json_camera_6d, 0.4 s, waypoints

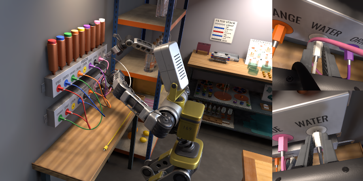R -208 -253 1851, -78 41 48, 30 -42 86, 17. L -267 -24 1814, -74 36 57, 32 -56 76, 17. Base. Camera 1038, 10 -88 -46
{"right": {"position": [-0.208, -0.253, 1.851], "rotation": [-0.551, -0.810, -0.200, 0.304, -0.418, 0.856], "gripper": 0.017}, "left": {"position": [-0.267, -0.024, 1.814], "rotation": [-0.595, -0.747, -0.295, 0.322, -0.559, 0.764], "gripper": 0.017}, "base": [0.000, 0.000, 0.000]}

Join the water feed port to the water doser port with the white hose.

{"right": {"position": [-0.213, -0.254, 1.852], "rotation": [-0.540, -0.816, -0.208, 0.310, -0.422, 0.852], "gripper": 0.000}, "left": {"position": [-0.285, -0.027, 1.816], "rotation": [-0.613, -0.705, -0.358, 0.327, -0.638, 0.697], "gripper": 0.000}, "base": [0.000, 0.000, 0.000]}
